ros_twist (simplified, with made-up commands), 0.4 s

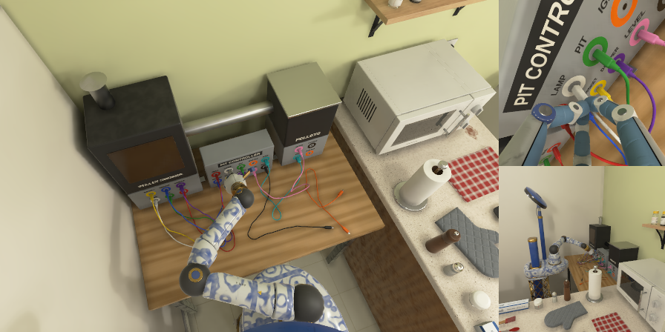R 637 69 133, 75 2 -66, -66 -1 -75, 0, tips 0 3 141, 5 9 147, -8 6 148. Base. Camera 9 180 1335, 47 -15 -87, -32 -95 -1

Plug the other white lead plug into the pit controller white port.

twist: {linear: {x: -0.033, y: 0.000, z: 0.009}, angular: {x: 0.00, y: 0.00, z: 0.00}}
gripper: {position: 0.010}
thumb: {thumb_x: 0.000, thumb_y: -0.083, thumb_z: 0.074}
index: {index_x: 0.082, index_y: 0.051, index_z: 0.134}
middle: {middle_x: -0.083, middle_y: 0.048, middle_z: 0.135}
cmd_vel: {linear: {x: 0.002, y: 0.000}, angular: {z: -0.003}}
